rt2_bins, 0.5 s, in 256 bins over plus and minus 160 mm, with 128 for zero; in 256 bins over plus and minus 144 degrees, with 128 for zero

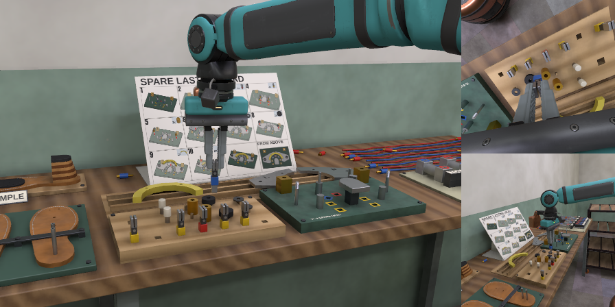R 565 -376 129, 1 1 -100, 93 38 1, 10. Base. Camera 348 403 379, 23 -93 -28, -97 -24 2

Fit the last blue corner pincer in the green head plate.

0 54 54 128 128 128 115 255 128 128 128
